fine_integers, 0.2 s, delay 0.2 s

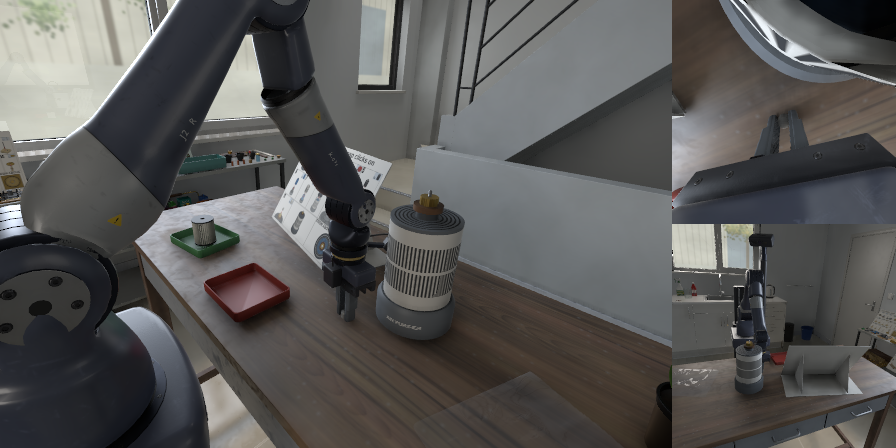R 473 26 13, 0 -1 -100, -10 -99 1, 16. Base. Camera 104 -372 438, 59 70 -40, 77 -64 3
47260,2603,1286,31302,-1584,-62,1577,0,0,0

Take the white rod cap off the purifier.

47225,2580,1281,31307,-1583,-50,3777,15,2,-1
